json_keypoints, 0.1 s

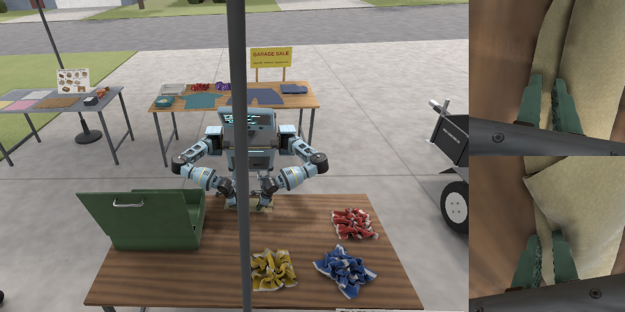R 454 -77 21, -11 34 -93, -99 -2 11, 13. L 458 48 21, -9 -33 -94, -100 0 10, 13. Base. Camera 1729 17 1265, -83 -6 -56, -5 100 -5
{"right": {"points": [467.5, -117.6, 133.2, 471.0, -76.4, 19.3, 437.9, -77.1, 23.0]}, "left": {"points": [469.7, 87.7, 133.1, 442.2, 47.6, 22.2, 474.6, 47.5, 19.0]}, "base": [0.0, 0.0, 0.000]}

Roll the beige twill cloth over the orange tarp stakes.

{"right": {"points": [466.2, -117.8, 133.2, 469.6, -76.6, 19.3, 436.4, -77.3, 23.0]}, "left": {"points": [469.9, 87.7, 133.5, 442.4, 47.5, 22.6, 474.8, 47.5, 19.3]}}
